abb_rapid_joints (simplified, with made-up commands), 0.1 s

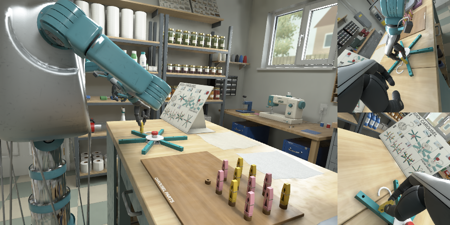R joints 55 20 -83 110 19 -88 76, 414 -15 71, -1 -2 -100, 99 14 -1, 1, tips 16 34 124, 17 55 125, 6 45 63. L joints 52 60 -61 126 70 -58 0, 377 164 153, 0 0 -100, -50 87 0, 6, tips 17 -31 107, 18 -62 108, 6 -44 74. Torso joints 434. Base. Camera -95 -855 316, 62 76 -19, 78 -62 5
T_ROB_R: MoveAbsJ [54.8,20.1,-82.7,110.0,18.8,-88.1,76.5], v10, fine, tool0;
T_ROB_R: g_MoveTo 0.8;
T_ROB_R: Set_thumb [16.4,34.1,123.6];
T_ROB_R: Set_index [16.9,55.2,125.3];
T_ROB_R: Set_middle [6.3,44.7,62.8];
T_ROB_L: MoveAbsJ [51.9,60.0,-60.8,126.2,70.4,-58.5,0.1], v10, fine, tool0;
T_ROB_L: g_MoveTo 6.4;
T_ROB_L: Set_thumb [17.1,-31.5,106.7];
T_ROB_L: Set_index [18.0,-62.3,107.7];
T_ROB_L: Set_middle [6.4,-43.5,73.7];
Set_torso [434.1];
Set_base [0.0,0.0,0.0];

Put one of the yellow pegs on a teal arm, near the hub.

T_ROB_R: MoveAbsJ [54.4,20.1,-83.1,109.3,18.4,-87.4,76.5], v40, fine, tool0;
T_ROB_R: g_MoveTo 0.0;
T_ROB_R: Set_thumb [19.6,50.0,117.9];
T_ROB_R: Set_index [19.1,39.9,119.0];
T_ROB_R: Set_middle [6.3,44.7,63.5];
T_ROB_L: MoveAbsJ [52.0,59.9,-60.8,126.1,70.4,-58.6,0.1], v10, fine, tool0;
T_ROB_L: g_MoveTo 6.9;
T_ROB_L: Set_thumb [17.1,-31.4,106.7];
T_ROB_L: Set_index [18.0,-62.2,107.7];
T_ROB_L: Set_middle [6.4,-43.6,73.9];
Set_base [-0.1,-0.2,0.0];
